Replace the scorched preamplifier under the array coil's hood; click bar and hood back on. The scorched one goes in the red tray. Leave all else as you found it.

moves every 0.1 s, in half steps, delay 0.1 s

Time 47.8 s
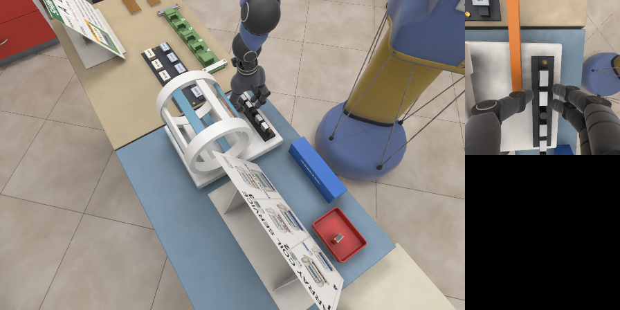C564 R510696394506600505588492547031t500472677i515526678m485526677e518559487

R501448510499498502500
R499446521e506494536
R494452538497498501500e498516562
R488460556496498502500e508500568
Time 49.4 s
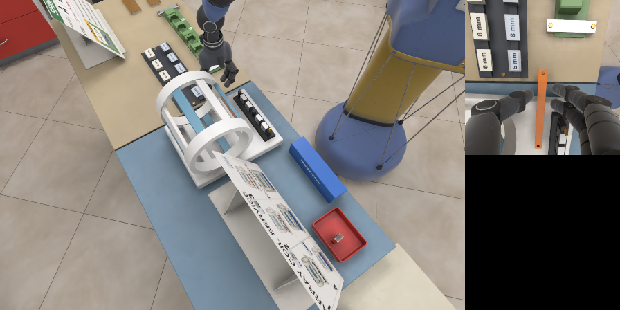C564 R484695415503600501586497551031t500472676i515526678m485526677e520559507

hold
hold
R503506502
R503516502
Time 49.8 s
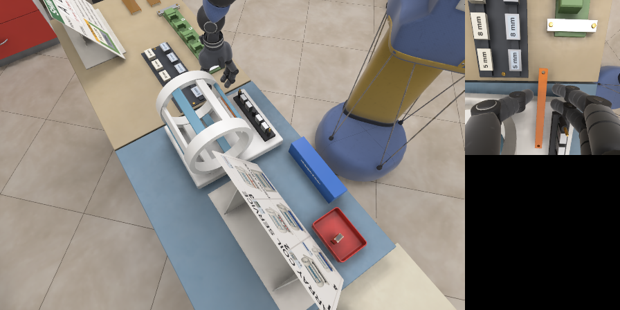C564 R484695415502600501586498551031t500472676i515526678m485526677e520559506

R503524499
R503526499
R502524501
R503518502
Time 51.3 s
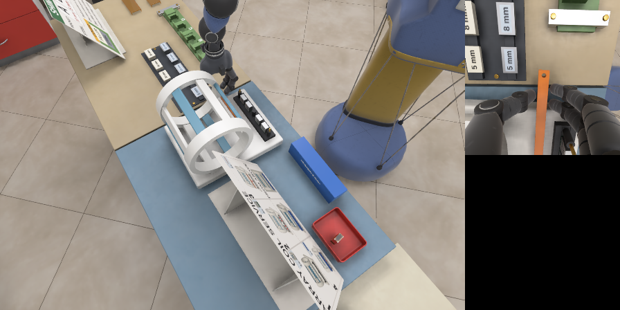C564 R484703415502600501586498551023t500477676i515522678m485523678e517564505

Rt500505500i500495500m500495500
Rt500500501i500499500m500496500
Rt500499500m500499500
Rt500511495i500491497m500493497
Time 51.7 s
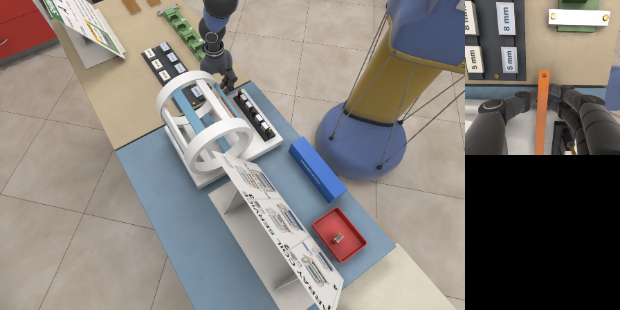C564 R484703415502600501586498551016t500480677i515519678m485518678e517564505

Rt500523490i500483494m500485494
Rt500530485i500477490m500479491
Rt500528486m500479491
R503486502i500477490m500478491
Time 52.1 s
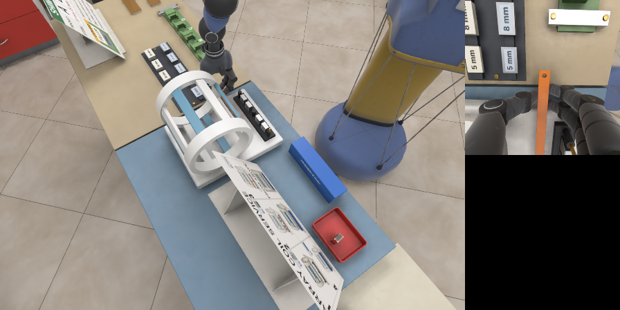C564 R484703415502600501586498551011t500483676i515517678m485518678e517564505

R503472502
R506450501
R511426504
R525414508497500501500
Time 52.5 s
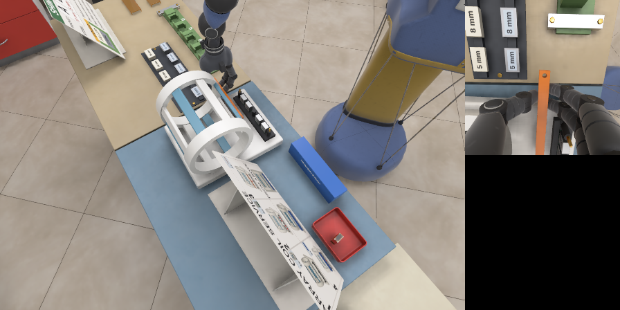C564 R484696415502600501586498551011t500483676i515517678m485518678e520559507

R547412512495498501500
R563426503495498501500
R576444482e519474507
R576472459501500498500e502484469
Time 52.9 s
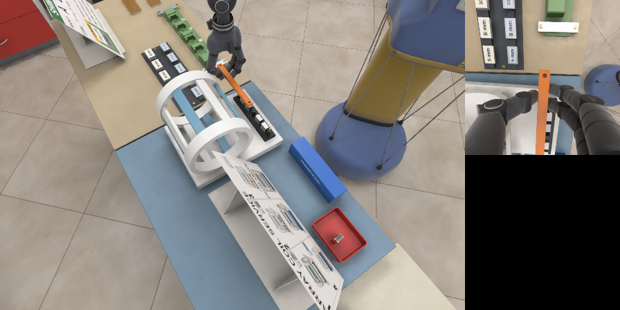C564 R494679415500600497585501552011t500483676i515517678m485517678e527551515

R566498437507500497500e477512444
R548516431e460542434
R533528438504500498500e464540436
R521528457
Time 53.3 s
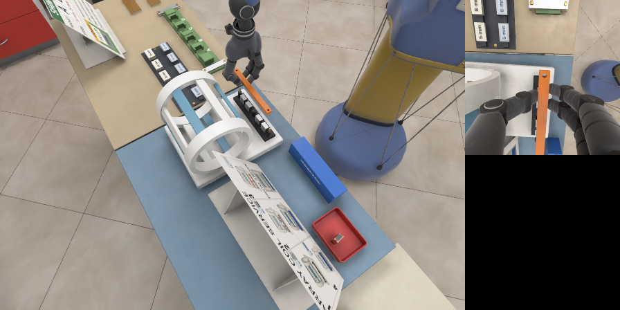C564 R506680403501600501585499552011t500483676i515517678m485517678e522554502

R512526479
R508520495498500499500
hold
hold
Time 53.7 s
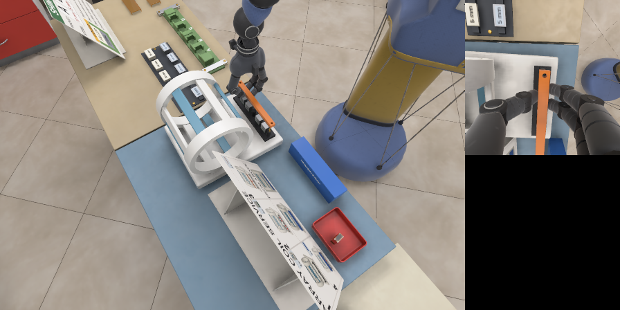C564 R508686399502600501585498552011t500483676i515517678m485517678e520556498

hold
hold
R500506500498502499500
R500514500
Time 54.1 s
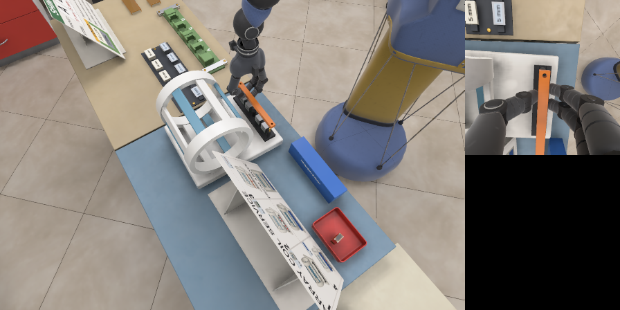C564 R508686398502600501586498552011t500483676i515517678m485517678e520557498

R500518500
R503516499
R504514500
R503510502
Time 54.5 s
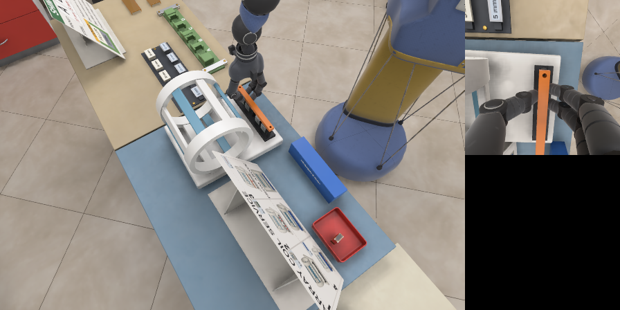C564 R508691398503600501586498551011t500483676i515517678m485517678e518559498

R503506502
hold
hold
hold
R502506501
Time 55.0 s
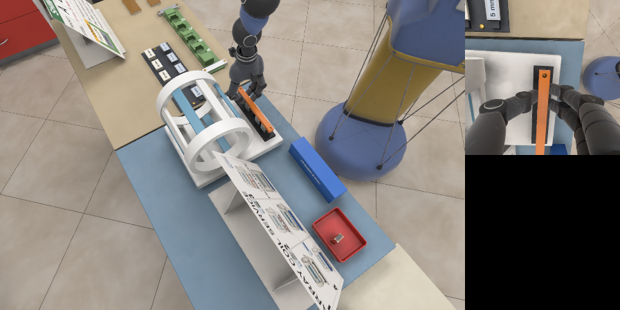C564 R508692398503600500586498551011t500483676i515517678m485517678e518560498

R502518501
R502526501
R502526501
R502530501
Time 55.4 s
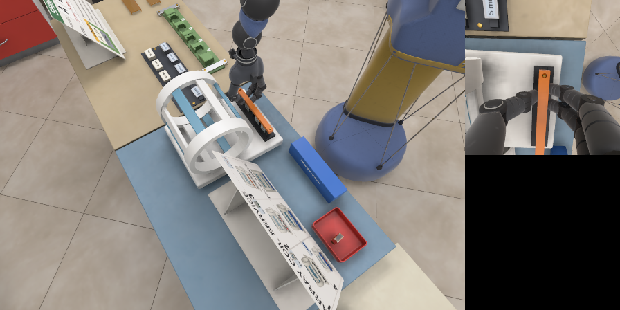C564 R508694398502600500586498551011t500483676i515517677m485517677e517561497

hold
R502518501
R502506501
R502498501
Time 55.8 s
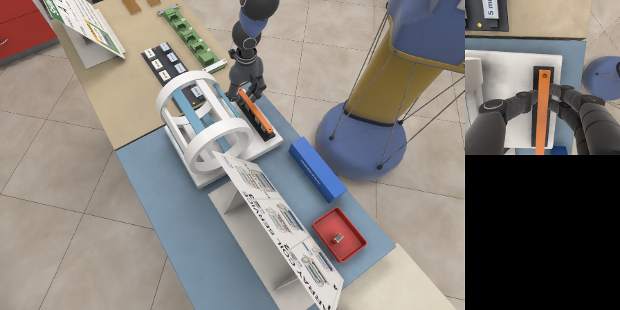C564 R508694398503600500586497551011t500484675i515517677m485518677e517561497

R504490500
R504490500
hold
hold
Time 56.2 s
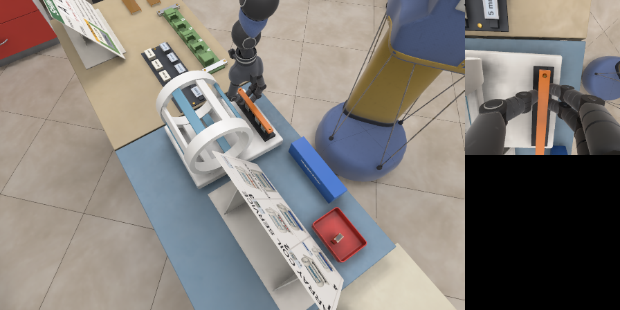C564 R508693398503600501586497551011t500483676i515517677m485517677e518561497

R503494499t500514494i500488496m500489496
R503496499t500501500i500500501m500500501
Rt500499500i500502500m500502500
Rt500498500i500503500m500503500
Rt500497499i500503499m500503499
Rt500492500i500507500m500508500
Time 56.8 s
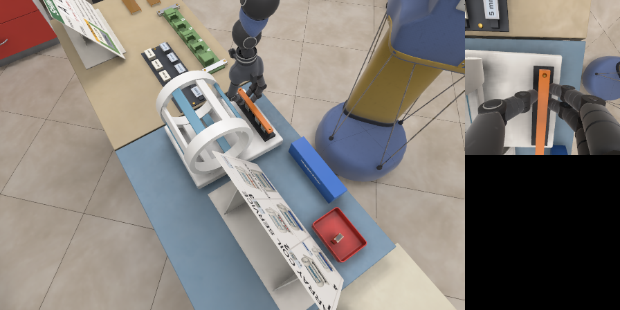C564 R508693398503600500586498551016t500481676i515520678m485520678e518560497

Rt500491500i500507500m500507500
Ri500505500m500505500
hold
hold
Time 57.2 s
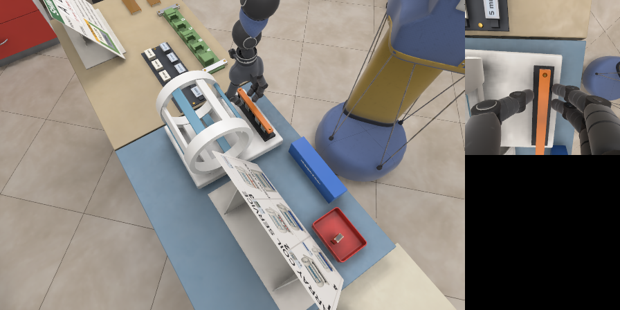C564 R508693398503600500586498551033t500472676i515527678m485527678e518560497

R503480502t500495500i500505500m500505500
R504464500498500499500t500487500i500513500m500513500
R514452492495500497500t500485500i500515500m500515500
R530454481491500495500
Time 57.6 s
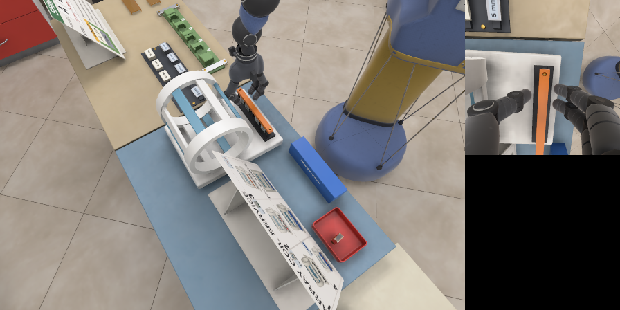C564 R508689398503600499586498551049t500463676i515535678m485535678e519559500

R552464464483500490500i500506500
R573478448474500485500
R584486441471500483500
R586488437469500482500
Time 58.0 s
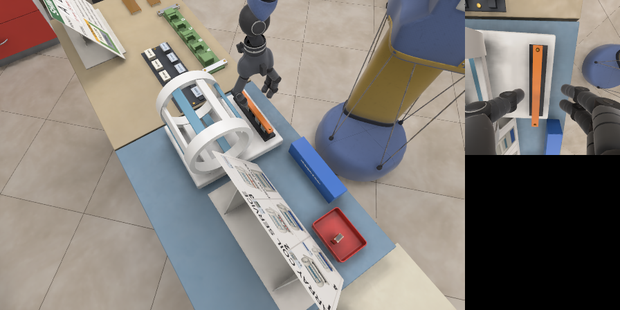C564 R520682389511598485586498551065t500456676i515543678m485543678e516567507

R586488435468498483500
R585490432468498483500
R581500427467500480500
R575510421467500480500
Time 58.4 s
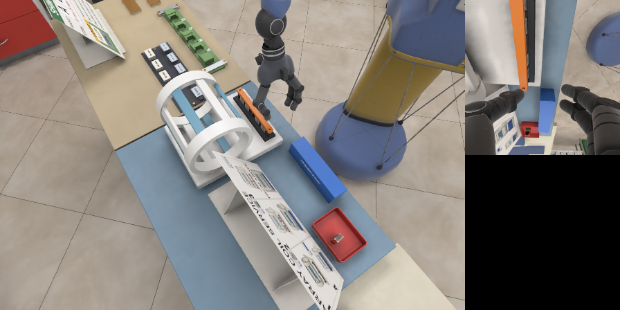C564 R538680374522591465585499552065t500456676i515543678m485543678e512583512

R568518417467500480500
R564522417466500482500e489536484
R558524423468500483500e497492470
R551520430472500485500e499478460
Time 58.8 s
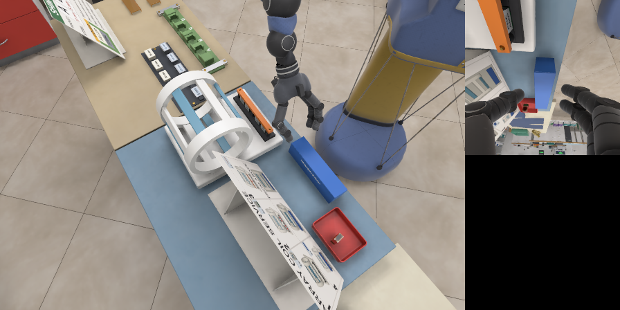C564 R552685356533578447585500553065t500456676i515543678m485543678e509586506

R536516447477500488500e494502471
R523510465482500491500
R511504486
R504500498
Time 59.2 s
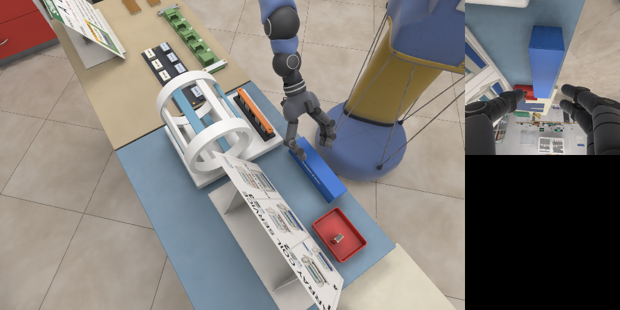C564 R559688346539568437585500553065t500456676i515543678m485543678e509586500

hold
hold
hold
hold
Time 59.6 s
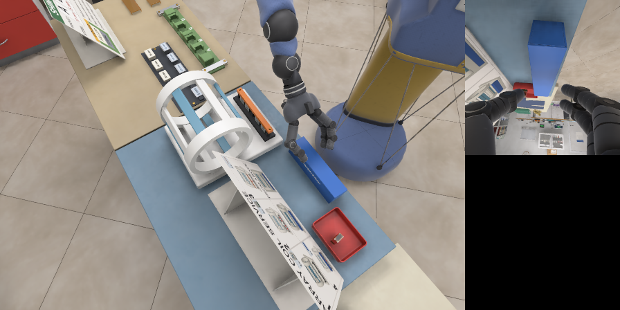C564 R559688346539567437585501553065t500456676i515543678m485543678e508586500

R502498501
R502498501
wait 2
R508506491
R516516481
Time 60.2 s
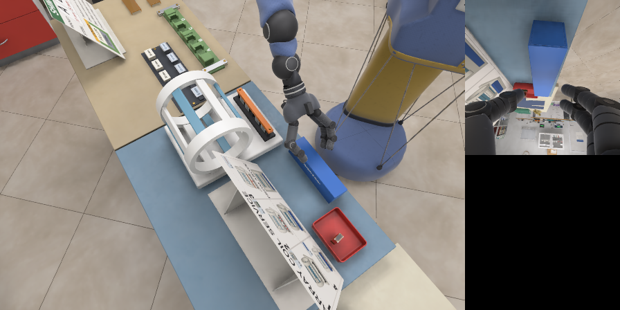C564 R559688345539567436585501553065t500456676i515543678m485543678e508586500

R521528473
R522534471
R518540478
R511542490
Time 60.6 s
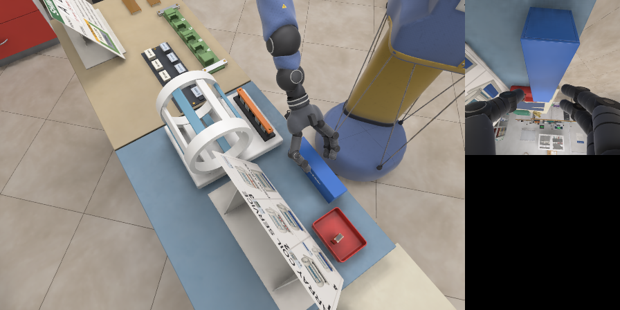C564 R563696339539567437585500553065t500456676i515543678m485543678e508583487

R504538498
R502526501
R503512502
hold
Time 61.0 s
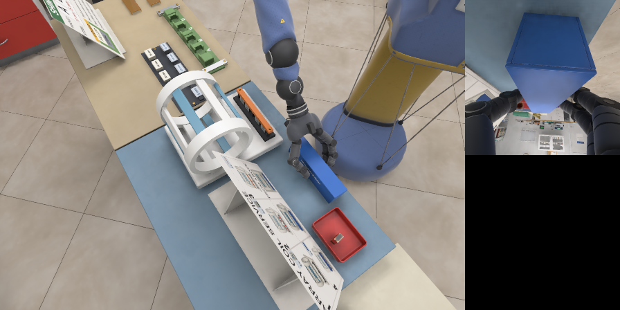C564 R563703339539567437585500553065t500456676i515543678m485543678e507585483

hold
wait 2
Rt500504500i500496500m500496500
Ri500495500m500495500
Rt500505500i500495500
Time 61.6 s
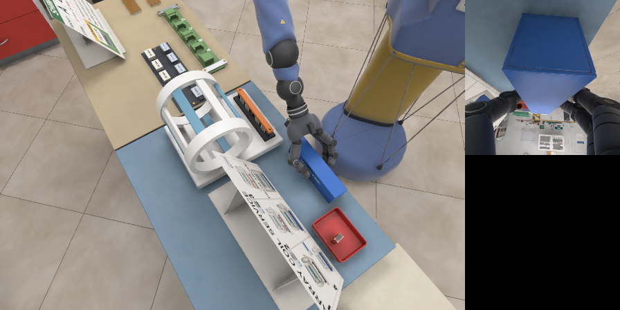C564 R563703339539567437585501553064t500456676i515543678m485543678e507585483

Rt500504500i500495500m500495500
Rt500504500i500495500m500496500
Rt500504500i500495500m500495500
Rt500504500i500495500m500496500
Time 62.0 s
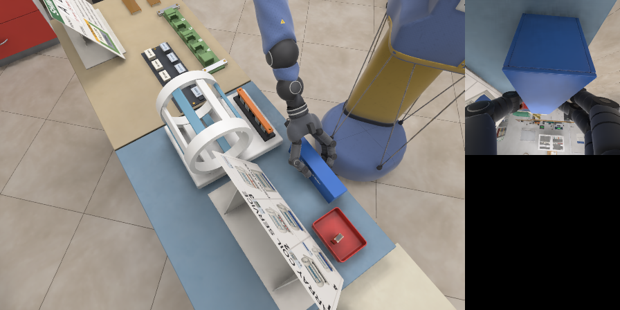C564 R563703339539567437585501553052t500462676i515536678m485537678e507585483

Rt500504500i500495500m500496500
Rt500499500i500501500m500500501
Rt500510498i500492498m500493499
Rt500522493i500483495m500484495
Rt500530489i500476492m500477492
R502494501i500477493m500478493
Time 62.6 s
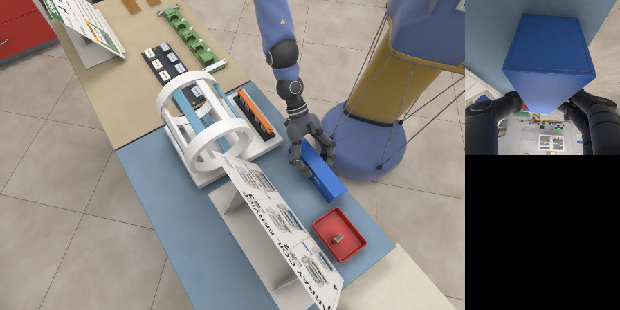C564 R563703339539567437585501553044t500466676i515533678m485532678e507585483

R502480501t500529490i500476493m500477493
R502464501
R501446505
R497440512
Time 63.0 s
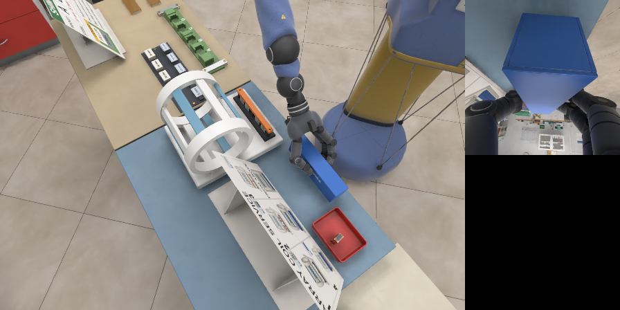C564 R563697339539567436585501552043t500466676i515533678m485532678e508583487

R489442522501500498500e498522562
R483448529e496536572
R480450533e499538567
R482460531
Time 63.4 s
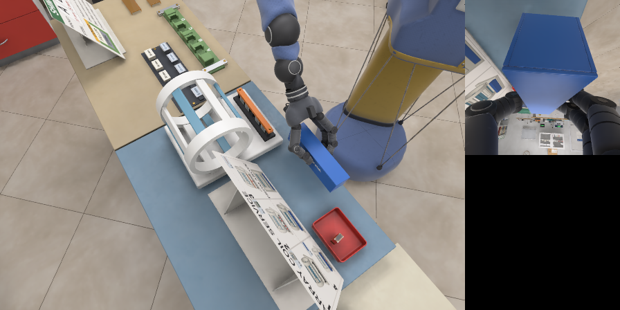C564 R559686344539566436585500552043t500466676i515533678m485532678e508589501

R485474526
R488484521
R488484521
R487484522
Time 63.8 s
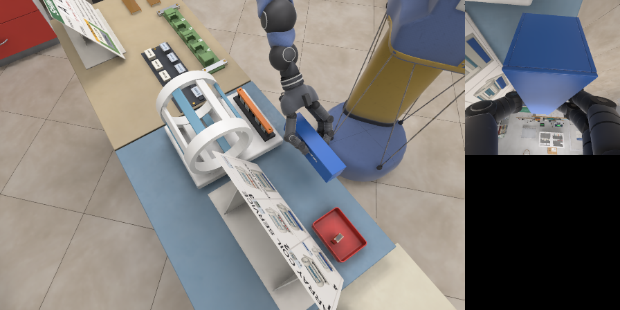C564 R557682349539567437585500553043t500466676i515533678m485532678e508594508

R487484522
R488484521501500503500e503518530
R485482521e508490526
R481480524e514458523
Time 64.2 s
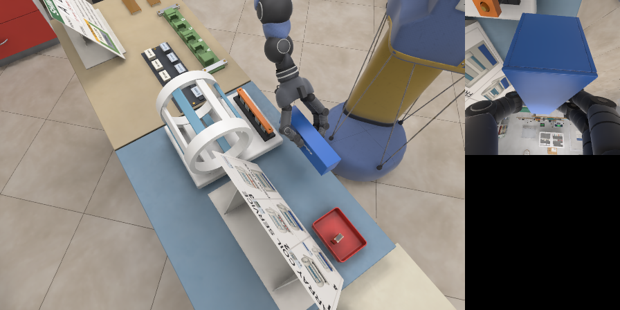C564 R553679354539567437585500553043t500466676i515533678m485532678e509599516

R476478528e521436524
R474478528e523424523
R471478529e524432522
R462478536e526442527
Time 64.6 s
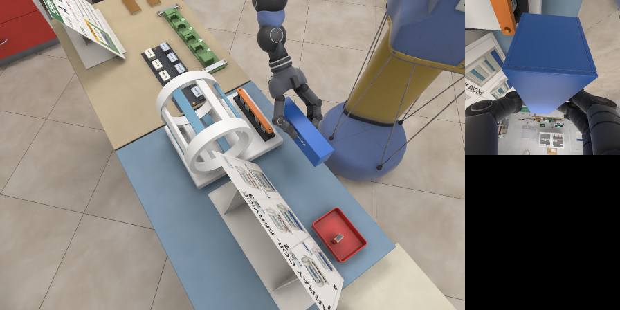C564 R547675359539567437585501553043t500466676i515533678m485532678e514584521

R443474552e534442541
R428476566e538442546
R422486572e536448545
R422498572e531460537
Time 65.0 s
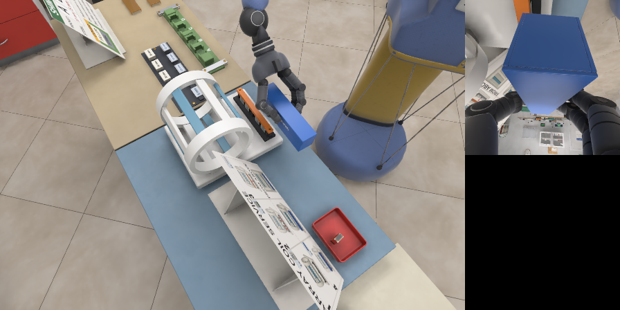C564 R532671372539567437585501553043t500466676i515533678m485532678e522571530

R423508570e525472532
R429512565e520480526
R441512556e513488517
R459516541e505498508
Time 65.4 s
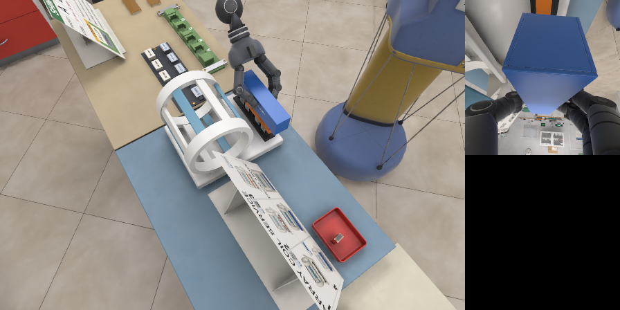C564 R517674385539567437585500553043t500466676i515533678m485532678e527566536

R481522519e496508500
R497520505e491510495
R503510499
hold
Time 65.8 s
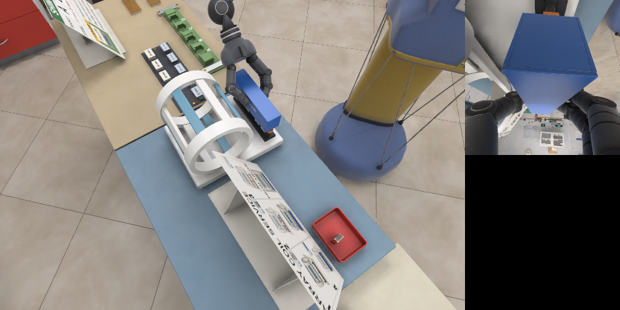C564 R514678388539567437585500553043t500466676i515533678m485532678e526567535

hold
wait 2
R502496501
R502494501
hold
